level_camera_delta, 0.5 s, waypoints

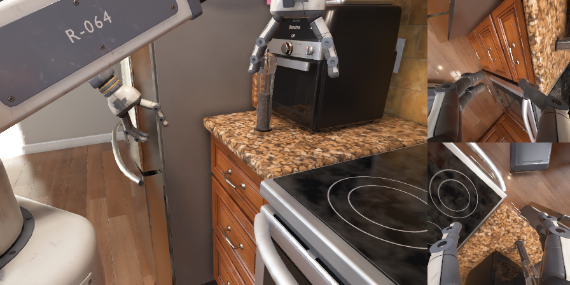R 148 83 557, 0 100 0, -92 0 39, 126, tips 0 -75 146, 12 74 147, -12 74 147. L -180 285 767, 58 81 9, 81 -58 -10, 59, tips 0 43 146, 12 -32 147, -12 -32 147. Camera 527, -1 39 92, 100 1 0

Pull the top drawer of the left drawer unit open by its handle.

R500500500 L573600493500482463475t500485498i500508499m500508499
